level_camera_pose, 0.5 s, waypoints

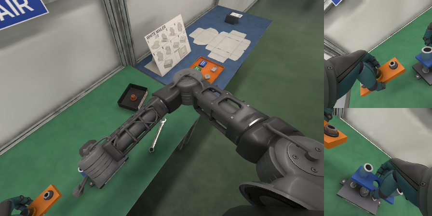R -255 566 135, 0 100 3, -79 -2 61, 44, tips 16 15 125, 24 74 125, 6 74 125, -10 43 56. L -388 508 -34, -2 100 2, 79 3 -61, 44, tips 16 -15 125, 24 -74 126, 5 -73 126, -10 -43 56. Base. Camera 701, 0 83 55, 100 0 0
R436641284500600503421498561044t500500500i500500500m500500500r500500500 L403627242498600502579503439044t500500500i500500500m500500500r500500500 B500500500

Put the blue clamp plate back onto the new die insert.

R436646284500600503421498561029t501534491i498483497m499484495 L403626242498600502579503439029t501466491i499516496m500518493
